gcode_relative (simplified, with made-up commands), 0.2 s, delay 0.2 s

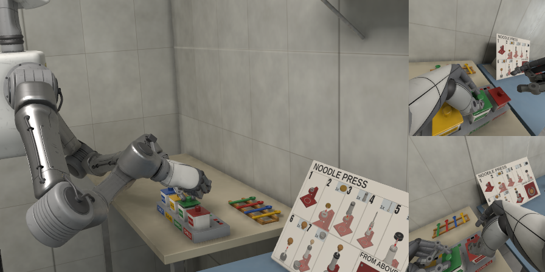R 480 -259 155, 45 58 -68, 76 -64 -5, 28, tips 14 20 134, 17 81 135, 7 47 80, -11 43 72. L 496 -155 99, -14 -71 -69, -98 17 2, 5, tips 16 -35 134, 17 -64 135, 7 -48 69, -11 -47 61. Base. Camera -57 -1558 612, 39 89 -21, 91 -41 -6

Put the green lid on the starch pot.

T1 G91 G1 X0.0 Y0.0 Z0.0 A0.0 B0.0 C0.0 S28.5
T2 G91 G1 X-0.1 Y0.2 Z-3.5 A0.1 B0.3 C0.2 S0.0
T2 M100 (thumb) 0.5 -3.4 -1.0
T2 M100 (index) 0.5 3.7 -1.2
T2 M100 (middle) 0.0 0.1 -1.2
T2 M100 (ring) 0.0 0.0 -1.1
